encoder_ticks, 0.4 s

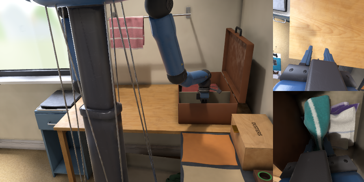R joints 20 15 64 -7 -91 -119, 436 -371 814, -24 -4 -97, 95 17 -24, 35. L joints 32 -14 128 5 -102 -19, 341 358 982, 20 4 -98, 20 -98 1, 41. Torso joints 804. Base. Camera -895 -507 1516, 85 37 -38, 37 -93 -8
2272,2221,2772,1971,1011,690,35,2412,1889,3499,2099,883,1835,41,804,0,0,2048

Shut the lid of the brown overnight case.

2270,2222,2778,1971,1003,691,48,2412,1889,3499,2099,883,1835,41,804,0,0,2048
